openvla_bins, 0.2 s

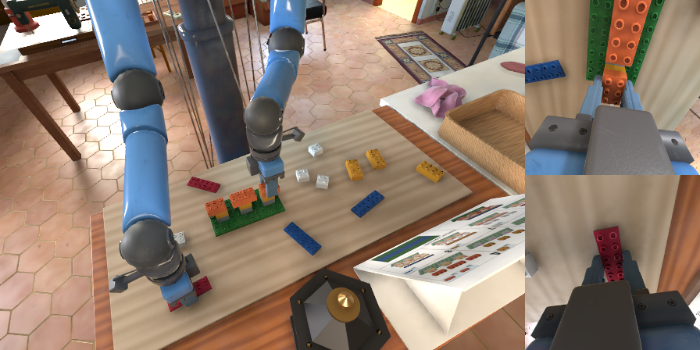R -163 253 604, 8 65 75, 49 63 -60, 31. L 16 30 718, 7 66 75, -36 -68 63, 31. Base. Camera 1432, -7 -65 -75

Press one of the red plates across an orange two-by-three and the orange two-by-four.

127 125 126 128 128 128 0 128 126 126 128 128 128 0 128 128 128
